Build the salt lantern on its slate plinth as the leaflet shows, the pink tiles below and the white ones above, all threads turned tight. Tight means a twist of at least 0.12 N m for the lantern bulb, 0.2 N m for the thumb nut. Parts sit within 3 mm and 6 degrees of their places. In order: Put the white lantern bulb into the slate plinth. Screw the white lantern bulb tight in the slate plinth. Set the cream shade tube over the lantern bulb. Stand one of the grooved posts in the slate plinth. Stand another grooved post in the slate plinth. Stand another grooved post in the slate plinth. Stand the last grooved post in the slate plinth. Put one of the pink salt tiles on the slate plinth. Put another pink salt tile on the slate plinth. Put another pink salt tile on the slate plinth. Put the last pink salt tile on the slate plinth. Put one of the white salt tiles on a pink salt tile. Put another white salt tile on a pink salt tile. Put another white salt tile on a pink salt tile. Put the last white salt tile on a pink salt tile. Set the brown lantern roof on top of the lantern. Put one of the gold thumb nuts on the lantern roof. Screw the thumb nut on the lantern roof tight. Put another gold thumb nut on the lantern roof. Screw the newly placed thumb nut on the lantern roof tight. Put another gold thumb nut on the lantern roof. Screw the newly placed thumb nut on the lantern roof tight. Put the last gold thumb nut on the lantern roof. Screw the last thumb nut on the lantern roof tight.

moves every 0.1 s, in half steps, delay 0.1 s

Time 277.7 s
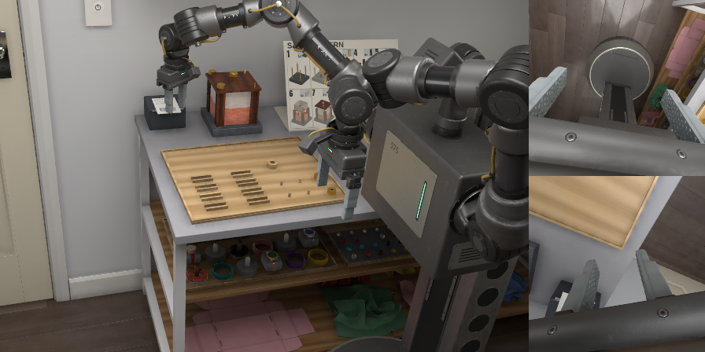C531 R447700670499600500442500419044e515617663 L546668518500600500466500594110e603586481

R520512425498550499500e493514515
R525510426498550499500e496510512
R529510426500548500500e501506508
R535510426500548500500
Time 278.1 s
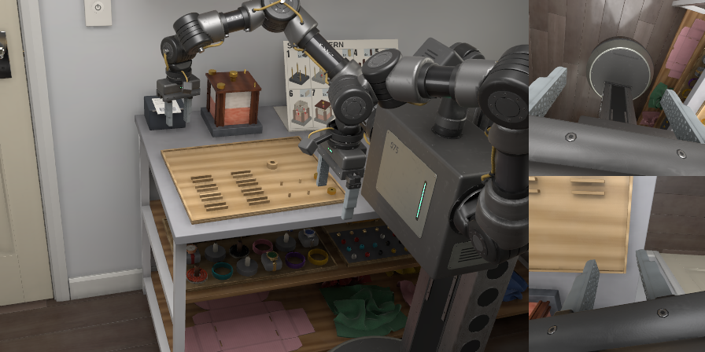C531 R452702653500600500416500446044e514619666 L546668518500600500466500594110e603586481

R538510428500548500500
R538510431498546499500
R540512432498546499500
R540510432498546499500
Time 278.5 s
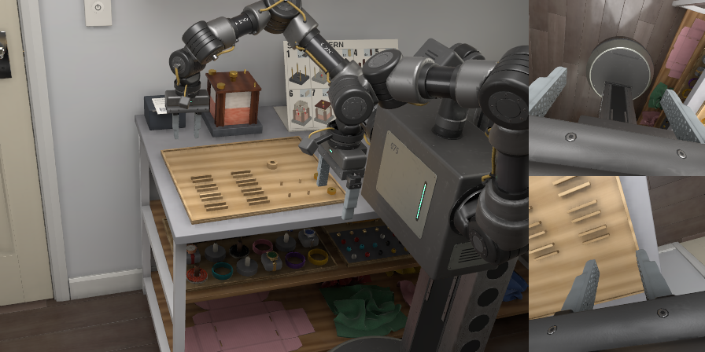C531 R460705638500600500402500478044e515619667 L546668518500600500466500594110e603587481

R543510432498546499500
R543510432500546500500
R543510432500546500500
R540510435498544499500
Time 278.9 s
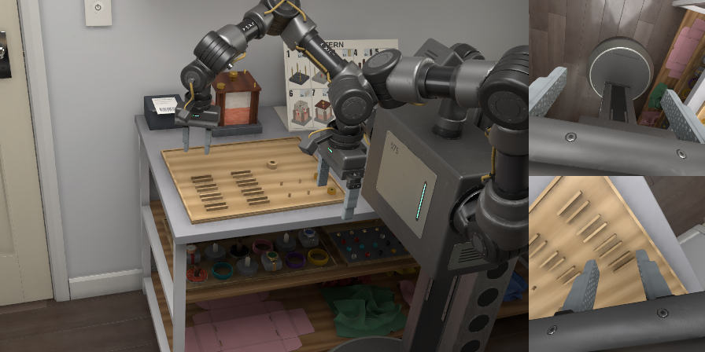C531 R469707623499600501401499512044e513620665 L546668518500600500466500594110e603587481

R535508441498540499500
R532508449498536499500
R526508460498528499500
R519508469500520500500
